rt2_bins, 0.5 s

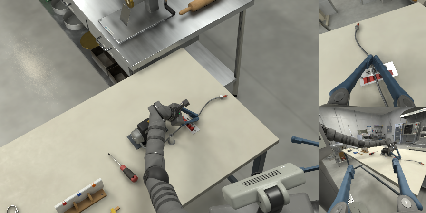R 366 -246 207, 25 97 -7, 97 -24 7, 124. L 751 85 20, 24 -69 -68, -96 -8 -26, 0. Camera -467 284 1726, 61 -2 -79, -13 -99 -8

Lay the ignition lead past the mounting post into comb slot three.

0 128 128 128 128 128 128 0 126 131 129 127 128 129 228
